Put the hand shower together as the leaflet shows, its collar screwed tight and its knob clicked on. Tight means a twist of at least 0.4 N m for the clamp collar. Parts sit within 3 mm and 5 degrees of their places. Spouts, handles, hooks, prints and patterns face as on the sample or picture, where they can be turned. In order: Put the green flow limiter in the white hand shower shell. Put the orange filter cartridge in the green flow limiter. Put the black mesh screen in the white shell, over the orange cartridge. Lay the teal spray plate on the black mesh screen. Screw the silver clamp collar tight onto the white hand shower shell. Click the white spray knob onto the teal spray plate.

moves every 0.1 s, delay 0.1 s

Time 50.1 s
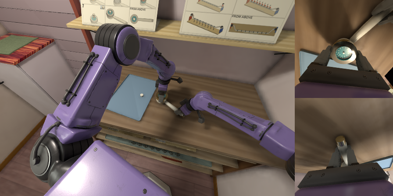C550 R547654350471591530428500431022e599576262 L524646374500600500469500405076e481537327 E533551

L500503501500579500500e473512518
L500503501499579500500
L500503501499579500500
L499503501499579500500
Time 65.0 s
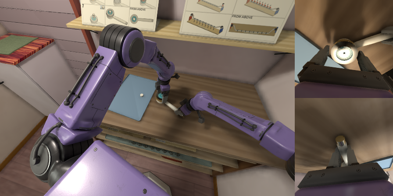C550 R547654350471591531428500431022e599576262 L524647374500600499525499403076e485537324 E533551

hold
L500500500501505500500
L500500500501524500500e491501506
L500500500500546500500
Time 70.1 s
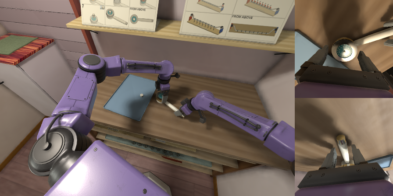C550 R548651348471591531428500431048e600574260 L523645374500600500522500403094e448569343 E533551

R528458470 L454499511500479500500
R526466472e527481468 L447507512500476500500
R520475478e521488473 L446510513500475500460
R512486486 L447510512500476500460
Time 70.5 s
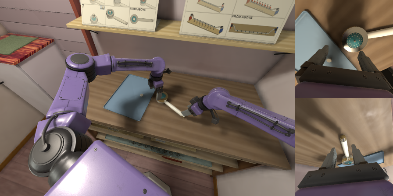C550 R556638340471591531428501431048e609565252 L511643377500600500541500409094e437568342 E533551

R506493493 L450509512500477500460
L459508509500482500484
L470506507500486500500
L483504503
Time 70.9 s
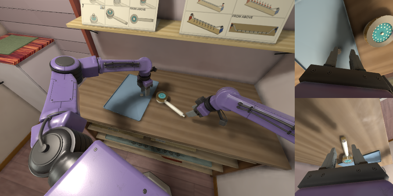C550 R559634337471591531428501431048e612563248 L495646381501600500562500422038e426568339 E533551

R501500500
hold
hold
hold
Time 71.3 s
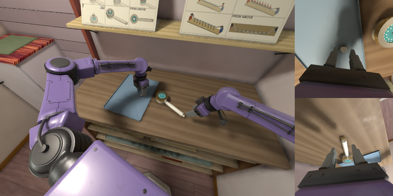C550 R559634337471591531428500431048e612563248 L491647381501600500567500426038e423569337 E533551

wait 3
L500506500
L499512500
L499518500
L499518500
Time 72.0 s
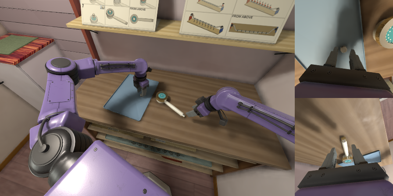C550 R559634337471591531428500431048e612563248 L491649382500600500567500426038e423569338 E533551

L500514500
hold
hold
L500500500500500500472
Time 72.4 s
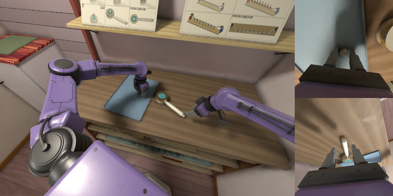C550 R559634337471591531428500431048e612563248 L491653382500600500567500426038e424570338 E533551

hold
hold
L500500500
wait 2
L500494500
L500486500
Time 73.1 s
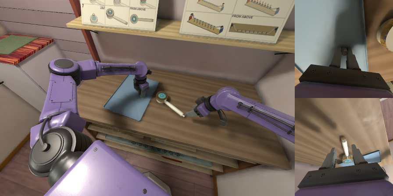C550 R559634337471591531428500431048e612563248 L491653382500600500567500426021e424570338 E533551

L501472499
L505462498e497489498
L521464494e509490503
L539473491e524490508
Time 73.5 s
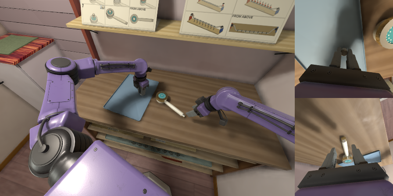C550 R559634337471591531428500431048e612563248 L491647381500600500567500426021e423568337 E533551

L555486487e540492513
L564494486e550493514
L565498485e552496512
L561499485e550498509
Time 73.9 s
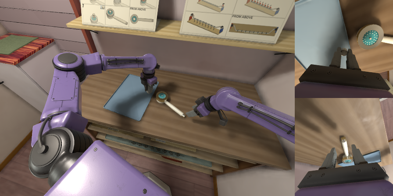C550 R559634337471591531428500431048e612563248 L505640379500600500567500426021e433565340 E533551

L548499488
L535499491
L520500495
hold
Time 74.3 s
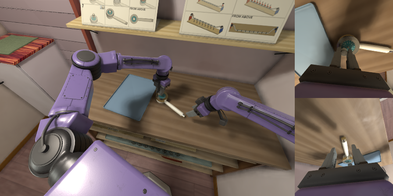C550 R559634337471591531428500431048e612563248 L521640375500600500567500426021e446565343 E533551

hold
hold
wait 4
L500503500
L501506500
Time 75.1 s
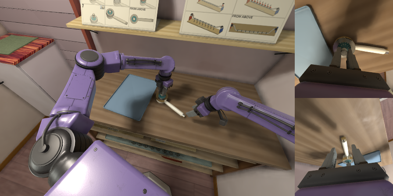C550 R559634337471591531428500431048e612563248 L524640374500600500567500426021e448565343 E533551

L501510499
L501511499
L501511499
L501509500
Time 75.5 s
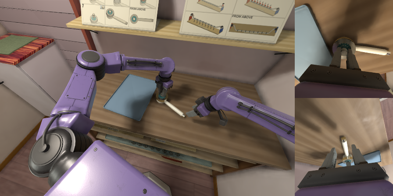C550 R559634337471591531428500431048e612563248 L524642374500600500567500426021e449566343 E533551

L500506500
hold
hold
hold
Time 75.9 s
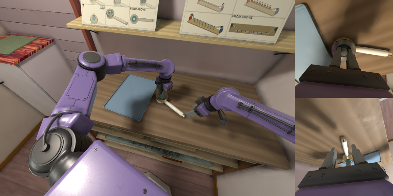C550 R559634337471591531428500431048e612563248 L524644374500600500567500426021e449566343 E533551

L500508500
L500513500
L500518500
L500522500
L499522500
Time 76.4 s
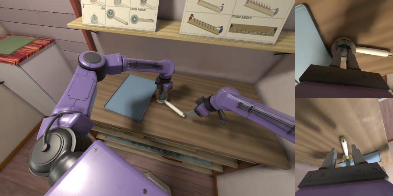C550 R559634337471591531428501431048e613563249 L525644375501600501567500426021e450567344 E533551

hold
L499517500
L499511500
L499505500
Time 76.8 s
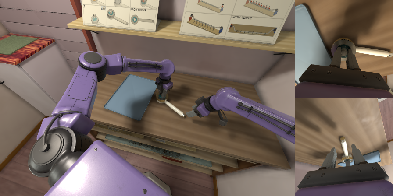C550 R559634338471591531428501431048e613563249 L525644375501600501567500426021e450567345 E533551

L499499500
L499495500e498500500
L499493500
L500493500
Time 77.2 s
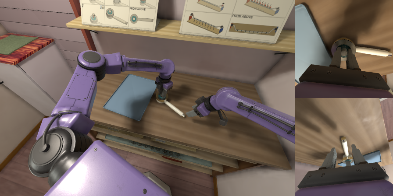C550 R559634337471591531428500431048e612563248 L524644374500600500567500426021e449566343 E533551

hold
hold
L500498500
L500499500
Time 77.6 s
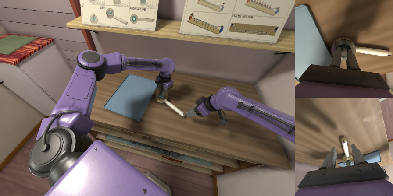C550 R559634337471591531428500431048e612563248 L524642374500600500567500426021e449566343 E533551

hold
hold
hold
L500499499
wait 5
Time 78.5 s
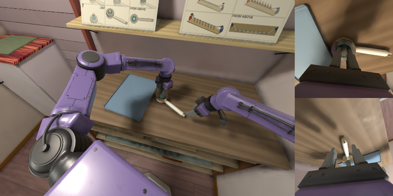C550 R559634337471591531428500431048e612563248 L524642374500600500567500426021e449566343 E533551

L500501500
L500504500
L500506499
L500506499
L500504499
hold
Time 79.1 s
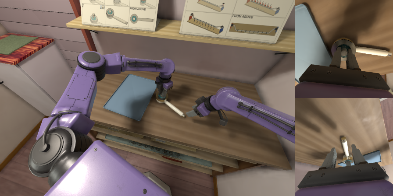C550 R559634337471591531428500431048e612563248 L524644374500600500567500426021e449566343 E533551

hold
L500501500500500500517
hold
hold
